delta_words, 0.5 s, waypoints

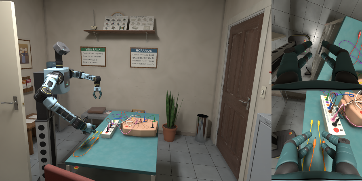R -348 607 1353, 25 58 78, 97 -15 -19, 24, tips 18 -20 131, 19 20 131, -19 20 131, -19 -20 131. L -442 486 2016, -1 100 10, 99 0 13, 24, tips 19 20 131, 19 -20 131, -19 -20 131, -19 21 132. Base. Camera 693, 0 19 98, 100 -2 0

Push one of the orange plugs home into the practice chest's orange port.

R right 6 down 24 away 3 tipaway 6 cw 6 tipleft 8 close 1i500500500m500500500r500500500 L right 0 close 1i500500500m500500500r500500500 B500500500
